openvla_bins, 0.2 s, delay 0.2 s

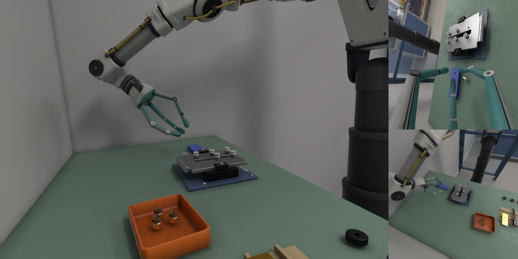R -40 0 744, 76 65 -8, -60 74 31, 28, tips 0 -20 200, 18 10 199, -17 10 199. Base. Camera 1111, -6 -98 -19

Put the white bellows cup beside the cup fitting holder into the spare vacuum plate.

128 128 127 128 128 128 40 128 128 128 128 128 128 128 128 128 129 122 128
